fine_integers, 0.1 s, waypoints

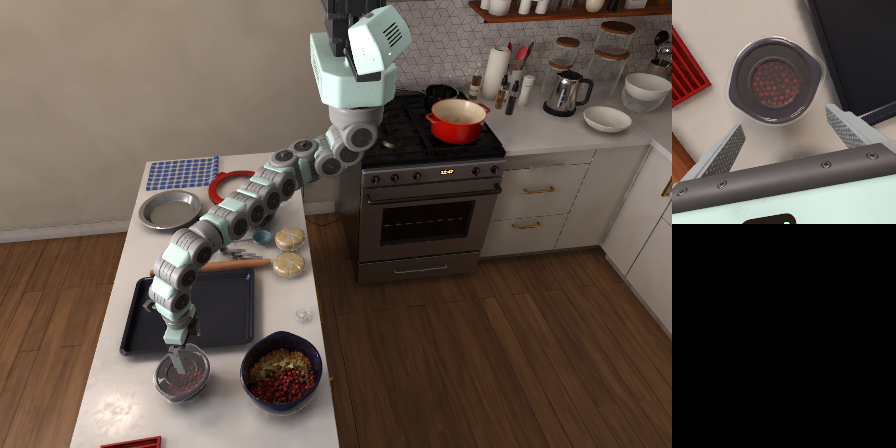R 490 -527 191, -4 -2 -100, -97 22 3, 110. Base. Camera 1305 -235 1337, -74 11 -66, 15 99 0
48987,-52678,19053,19327,-24280,-128,11000,0,0,0

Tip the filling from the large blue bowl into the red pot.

49016,-51375,19330,19107,-24471,-513,11000,2,-1,0
